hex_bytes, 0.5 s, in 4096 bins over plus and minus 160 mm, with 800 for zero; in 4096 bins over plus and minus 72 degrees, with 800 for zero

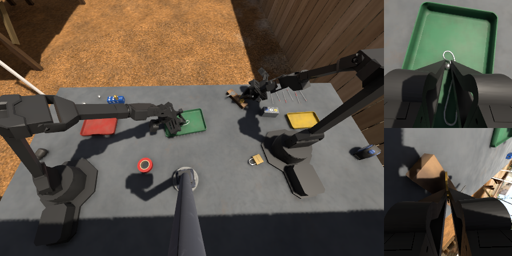R 262 612 510, -68 71 16, -73 -68 -6, 1. L -42 633 370, 52 82 22, 33 4 -94, 8. Camera 1509, 0 88 47, 100 0 0

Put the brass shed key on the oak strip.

8018068037FB801805C158047FC800804801802A57
